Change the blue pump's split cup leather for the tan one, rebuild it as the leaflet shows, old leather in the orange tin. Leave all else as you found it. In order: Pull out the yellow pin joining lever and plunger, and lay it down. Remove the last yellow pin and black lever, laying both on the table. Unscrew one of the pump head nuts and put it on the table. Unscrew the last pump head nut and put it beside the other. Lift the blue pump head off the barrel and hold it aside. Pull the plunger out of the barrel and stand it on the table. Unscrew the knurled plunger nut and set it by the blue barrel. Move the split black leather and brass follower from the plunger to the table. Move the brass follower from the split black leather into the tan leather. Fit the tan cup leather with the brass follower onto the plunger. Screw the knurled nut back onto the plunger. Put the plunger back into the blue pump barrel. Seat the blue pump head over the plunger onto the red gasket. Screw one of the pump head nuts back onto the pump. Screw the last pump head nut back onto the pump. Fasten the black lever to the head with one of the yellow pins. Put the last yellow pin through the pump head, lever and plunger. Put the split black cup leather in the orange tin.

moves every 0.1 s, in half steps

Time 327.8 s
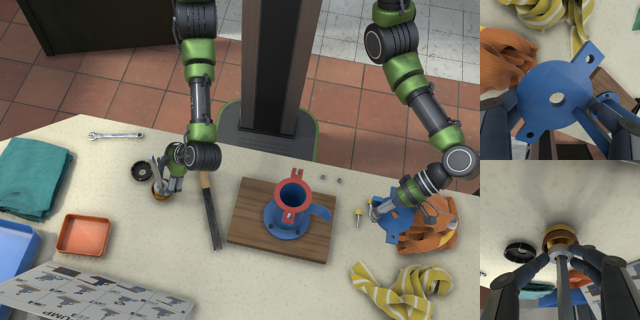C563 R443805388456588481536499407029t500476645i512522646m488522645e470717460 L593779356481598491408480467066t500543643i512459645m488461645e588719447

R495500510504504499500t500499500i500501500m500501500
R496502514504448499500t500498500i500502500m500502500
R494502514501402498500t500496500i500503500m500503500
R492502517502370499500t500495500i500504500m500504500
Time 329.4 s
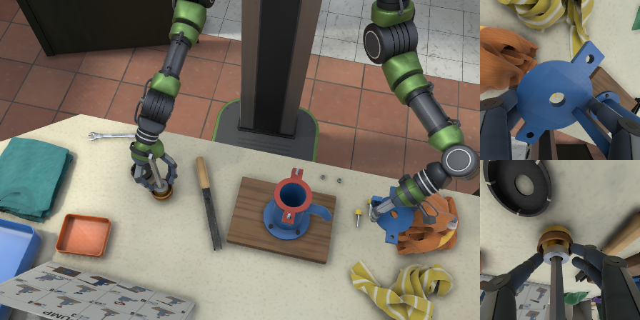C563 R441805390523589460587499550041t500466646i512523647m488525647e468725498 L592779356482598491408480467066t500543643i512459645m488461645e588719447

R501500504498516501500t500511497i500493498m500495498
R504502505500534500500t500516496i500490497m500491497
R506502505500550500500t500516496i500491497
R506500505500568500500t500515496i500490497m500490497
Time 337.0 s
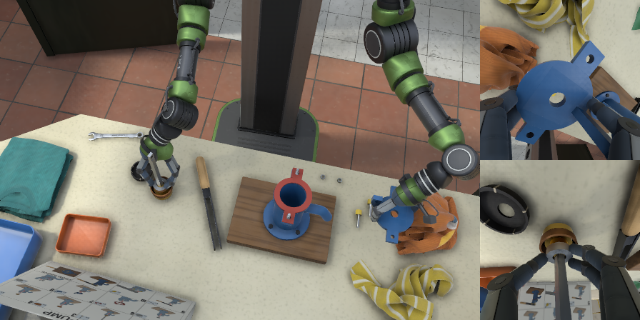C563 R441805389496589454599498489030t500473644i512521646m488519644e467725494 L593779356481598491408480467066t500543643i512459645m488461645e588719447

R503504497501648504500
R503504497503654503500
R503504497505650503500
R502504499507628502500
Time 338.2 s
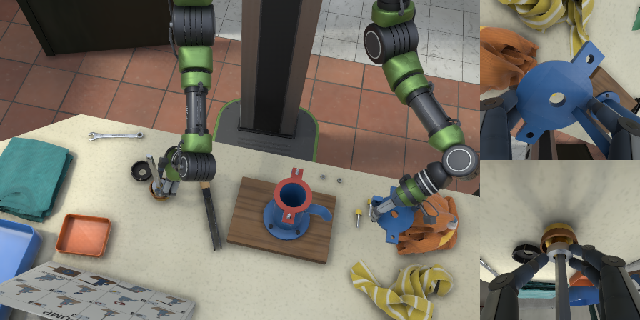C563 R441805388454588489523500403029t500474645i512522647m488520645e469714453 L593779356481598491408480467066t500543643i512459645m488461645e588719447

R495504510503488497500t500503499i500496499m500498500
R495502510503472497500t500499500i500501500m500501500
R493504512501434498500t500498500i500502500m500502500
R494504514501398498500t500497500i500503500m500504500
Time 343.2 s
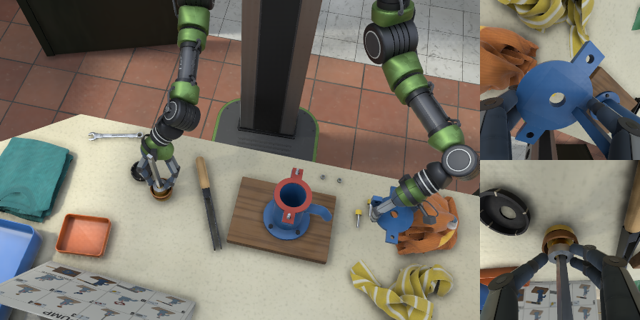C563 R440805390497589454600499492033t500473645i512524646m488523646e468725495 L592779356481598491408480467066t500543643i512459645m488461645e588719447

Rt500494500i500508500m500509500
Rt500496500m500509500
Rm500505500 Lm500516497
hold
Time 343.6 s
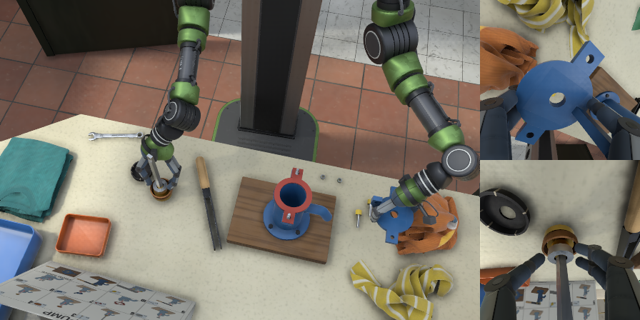C563 R440805390497589454600499492045t500468645i512531646m488531646e468725495 L592779356481598491408480467066t500543643i512459645m488462645e588719447

hold
R499490502500502500500
R498474501t500500501m500500501
R499458502497504503500t500504501i500495500m500496501
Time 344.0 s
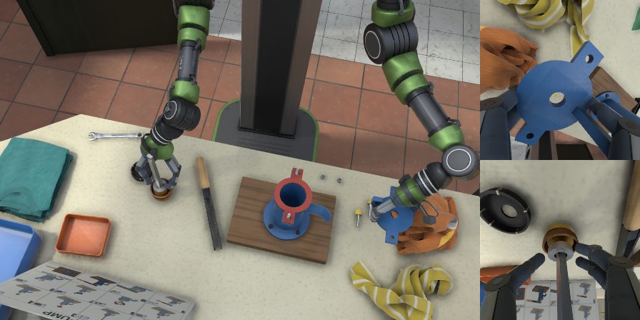C563 R440803389496589454600499491046t500468645i512531646m488531646e468725495 L592779356481598491408480467066t500543643i512459645m488462644e588719447

R502446506489508505500
R505438511476514509500t500505500m500495500
R509432516462522513500t500505500i500495500m500495500
R512430521451530516500t500504499i500498500m500497499
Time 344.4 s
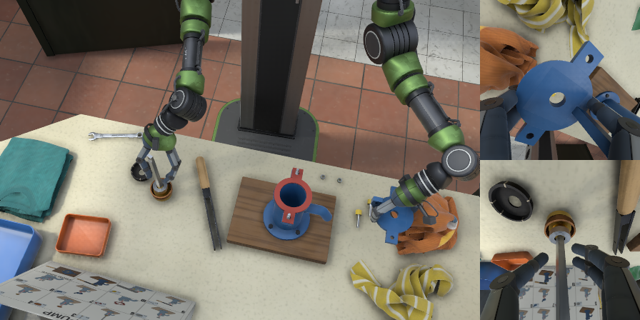C563 R441793391488582444598503483034t500474646i512525646m488525647e468725501 L592779356481598491408480467066t500543643i512459645m488462644e588719447

R515428523443532521500t500509498i500494499m500493499
R515428523442534521500t500503499i500499500m500498500
R514428521440534522500t500506498i500496499m500495499
R514426519439534520500t500496501i500501501m500501501
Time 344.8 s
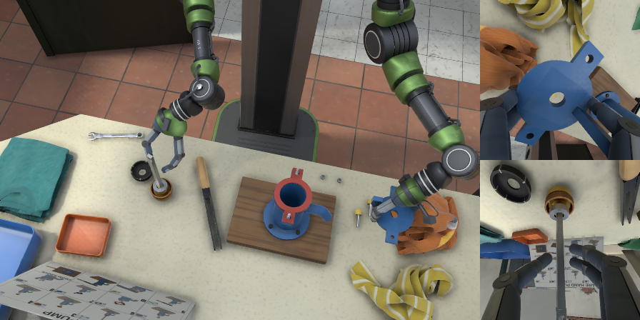C563 R443782393467559426593505463024t500480644i512522646m488521646e467724510 L593779356481598491408480467066t500543643i512459645m488462644e588719447

R514428519440534522500t500496501
R513434517445530518500
R511444516453526516500m500501500
R508462512466518512500
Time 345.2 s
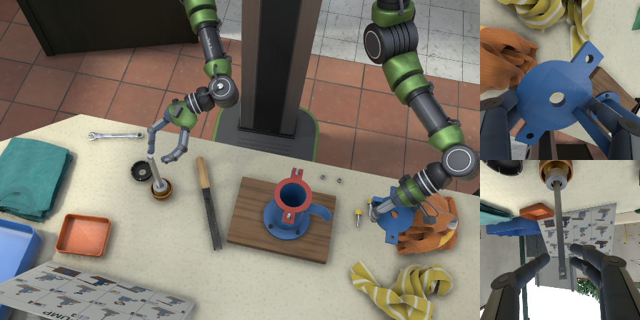C563 R445771395450532419585501448030t500476645i512523647m488522647e464724510 L592779356482598491408480467066t500543643i512459645m488462644e588719447

hold
R501490504
hold
hold
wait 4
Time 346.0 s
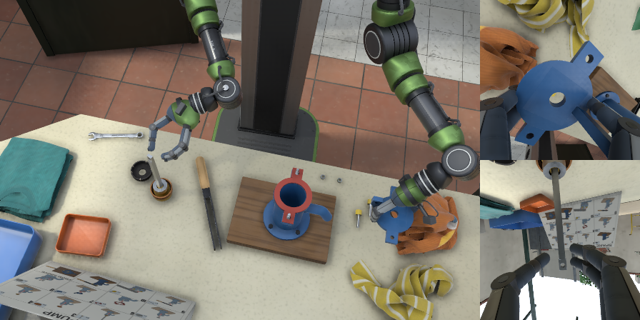C563 R445769396447526419584501445030t500476645i512523647m488523647e464724508 L592779356481598491408480467066t500543643i512459645m488462644e588719447

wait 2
R492502494500504500500
R487504483500508500500
R481508472500510500500
R480508468499512498500
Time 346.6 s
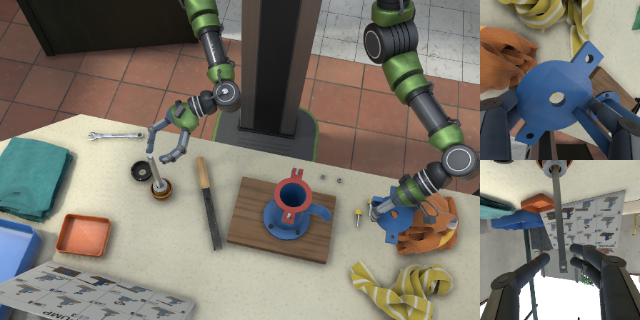C563 R444770393445526421582501443030t500476645i512523647m488523647e466725505 L592779356481598491408480467066t500543643i512459645m488462644e588719447

R481508472
R483506478
R488504489500502500500
hold
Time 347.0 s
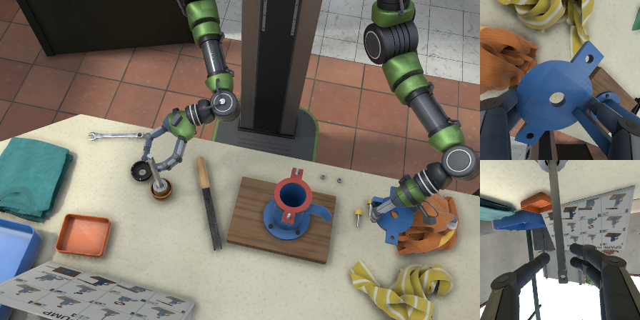C563 R441771389442527423580500440030t500476645i512523647m488523647e467725500 L593779356481598491408480467066t500543643i512459645m488462644e588719447

R496500501
Rt500503500i500495500m500496500
Rt500504500i500494500m500495500
Rt500504500i500494500m500495500
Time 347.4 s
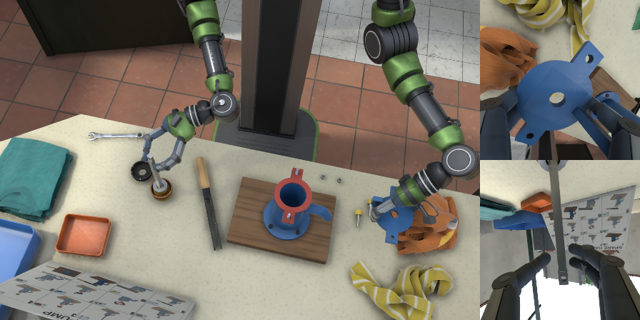C563 R441771389442527423580500440025t500478645i512520647m488520647e467725499 L592779356481598491408480467066t500543643i512459645m488462644e588719447

Rt500504501i500494500m500495500
Rt500504500i500494500m500495500
Rt500505500i500494500m500495500
Rt500505500i500499500m500495500 Lm500514499
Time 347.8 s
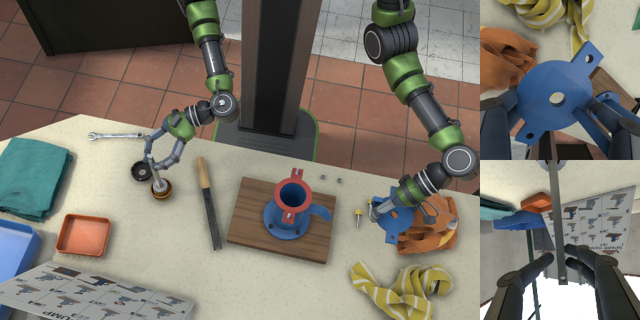C563 R441771389442527423580500440015t500483645i512514647m488515647e467725499 L593779356481598491408480467066t500543643i512459645m488462644e588719447

Rt500505500i500500499m500494500
Rt500505500m500499500
Rt500501499i500498499m500498499
Rt500509496i500491497m500490496
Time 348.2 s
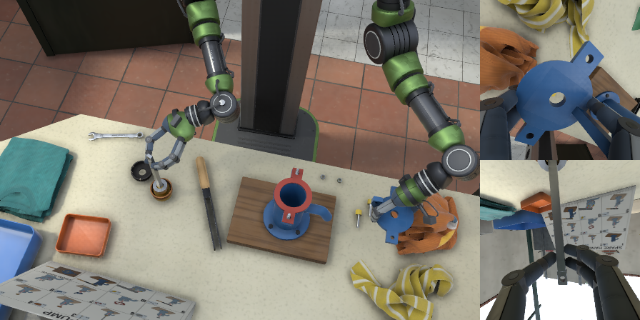C563 R441771389442527423580500440010t500487645i512514647m488514647e467725499 L593779356481598491408480467066t500543643i512459645m488462644e588719447

Rt500518490i500483493m500481491
R497498503t500525485i500478490m500476488
R499490502t500524486i500480491m500478489
R499478504
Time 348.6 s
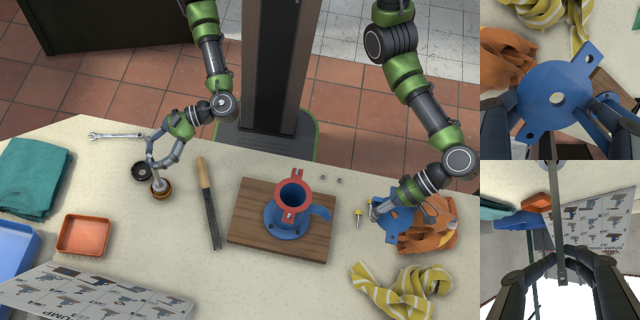C563 R441771389442527423580500440006t500489644i512512646m488512646e467725500 L592779356482598491408480467066t500543643i512459645m488462644e588719447

R499458504t500522488
R501434502i500479490
R504406501
R513380501498498501500
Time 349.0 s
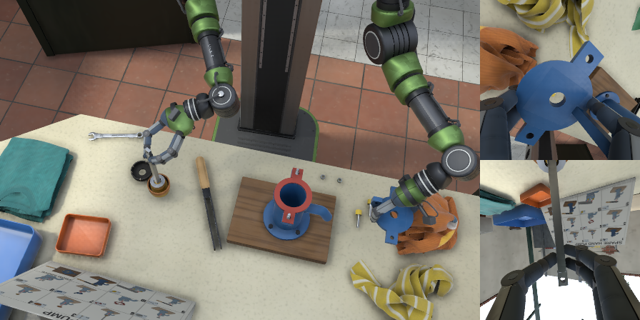C563 R441762389442527423580500440006t500489644i512512646m488512646e467725502 L592779356482598491408480467066t500543643i512459645m488462644e588719447

R532374495498494501500
R554380491498488501500
R580396483498482501500
R600406479498476501500
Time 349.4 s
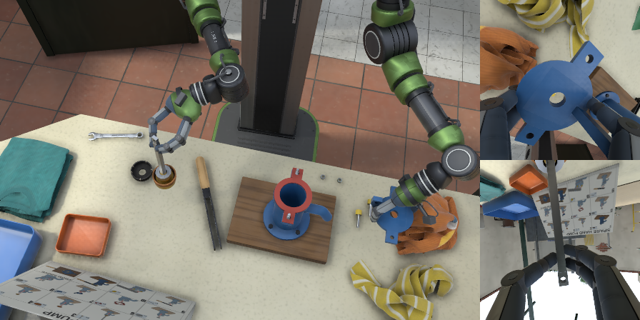C563 R450744386447527420583500445006t500489644i512512646m488512646e466725504 L592779356482598491408480467066t500543643i512459645m488462644e588719447

R614414475498474501500
R619416474498472501500
R621418473498472501500
R621418473498472501500
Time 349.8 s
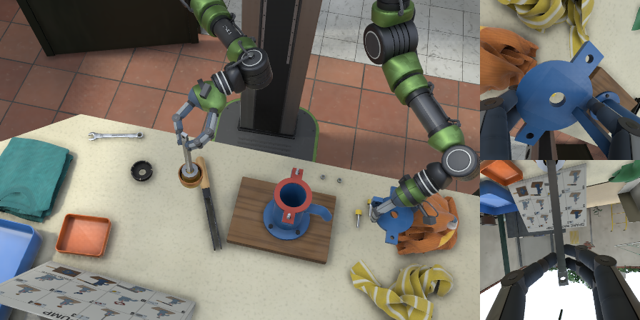C563 R469732381459527413591500458006t500489644i512512646m488512647e467725500 L592779356482598491408480467066t500543643i512459645m488462644e588719447

R622420475500472500500
R622422475500474500500
R622428475499474498500
R621438473498474499500
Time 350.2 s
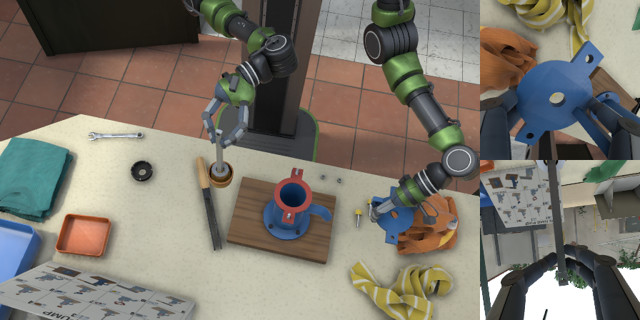C563 R488720377472527408596500471006t500489644i512512646m488512647e471725493 L593779356482598491408480467066t500543643i512459645m488462644e588719447

R619452474
R616466475
R614478477t500521489i500478489m500477489
R612488478500498500500
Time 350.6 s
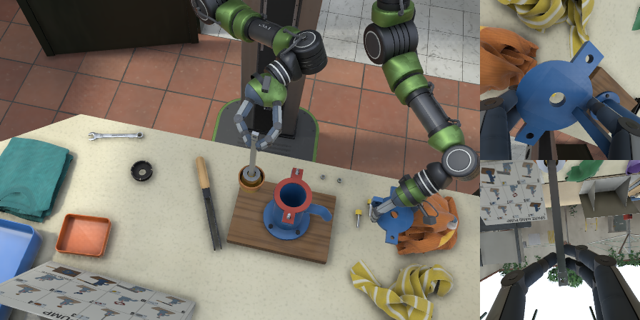C563 R507716372477526406597500476006t500489644i512512646m488512647e480723484 L593779356482598491408480467066t500543643i512459645m488462644e588719447

R614494477
R612498478
R603500483
R585504486
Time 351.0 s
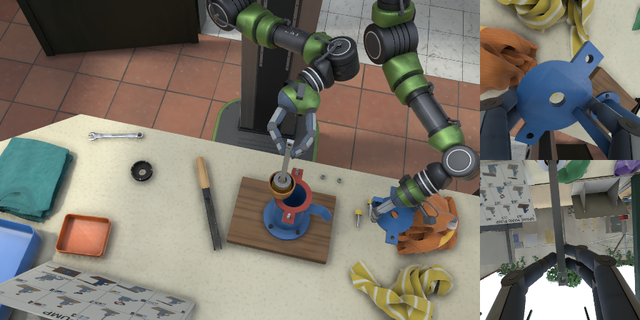C563 R525716368477526406597500477006t500489644i512512646m488512647e491719476 L593779356481598491408480467066t500543643i512459645m488462644e588719447

R556512492
R530520497
R511516503
R501508504
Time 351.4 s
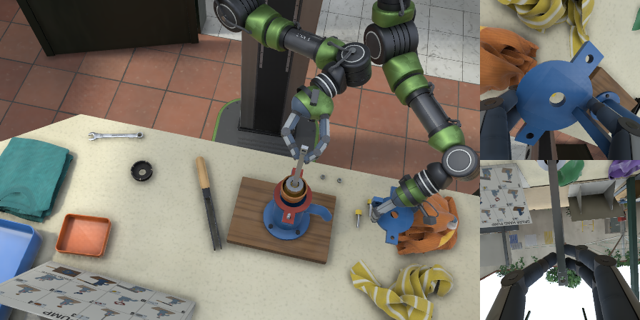C563 R530719367478526406597500477006t500489644i512512646m488512647e496717473 L593779356481598491408480467066t500543643i512459645m488462644e588719448

hold
hold
hold
hold
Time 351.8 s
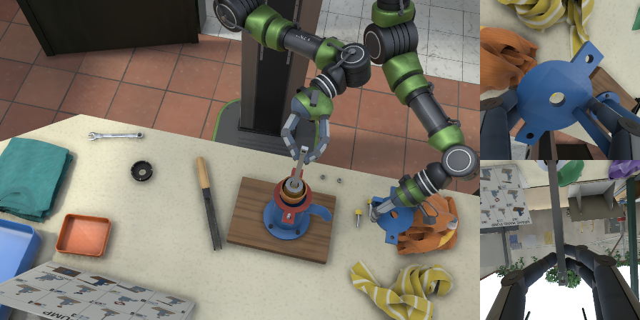C563 R530720366478526406597500477006t500489644i512512646m488512647e496717473 L593779356481598491408480467066t500543643i512459645m488462644e588719448

hold
Rt500520490m500477488
hold
hold
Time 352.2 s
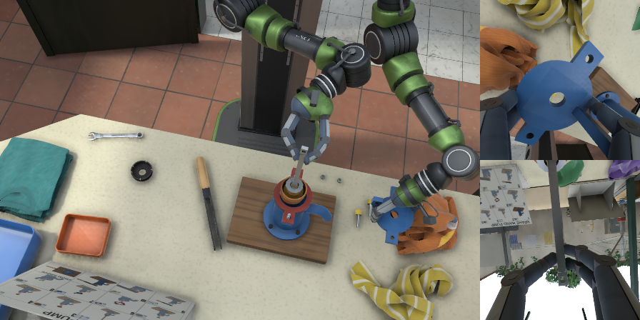C563 R530720366478527406597500477006t500489644i512512646m488512647e496717473 L593779356481598491408480467066t500543643i512459645m488462644e588719448

hold
R499500504
R499504502502500499500
R498508501
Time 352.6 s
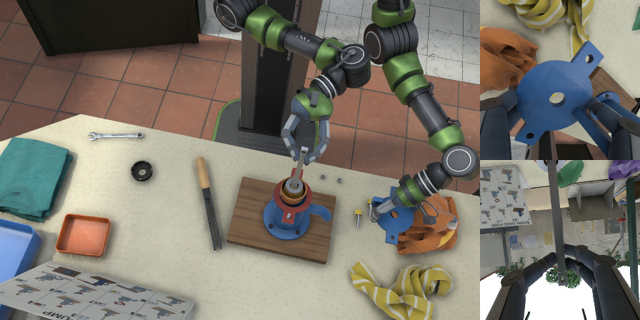C563 R530721366478527406597500477006t500489644i512512646m488512647e496717473 L593779356481598491408480467066t500543643i512459645m488462644e588719448

R496508501501500498500
R497510503
R497510503
R497512505i500477488
